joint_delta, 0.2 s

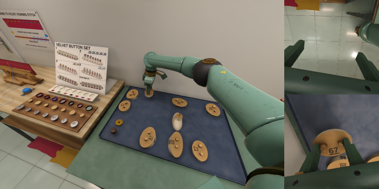R joints 97 27 -102 47 125 -93 -3, 651 -293 75, 1 1 -100, -77 64 0, 49. L joints 101 58 -71 88 146 -143 34, 518 387 262, 0 0 -100, -78 -62 0, 110. Torso joints 279. Base. Camera 168 -33 521, 69 -29 -66, -39 -92 0

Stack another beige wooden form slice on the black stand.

R533569516588512453457490 L501500500501501500501500 B500500500
